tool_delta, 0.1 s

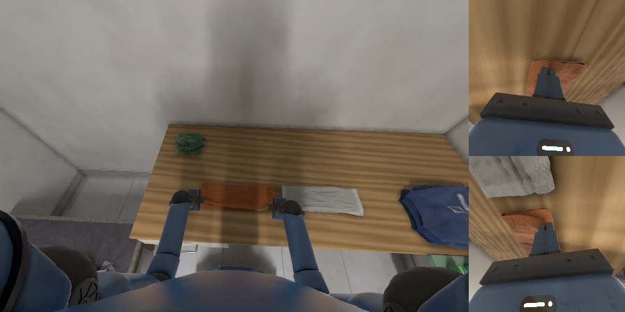R 190 917 340, -12 92 38, -8 37 -93, 3. L -173 918 378, 16 92 36, 2 -37 93, 4. Base. Head 3 54. Camera 1758, 0 81 58, 100 0 0

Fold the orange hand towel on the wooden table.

R499494513500500500499 L502500511500500500502 B500500500 E500500
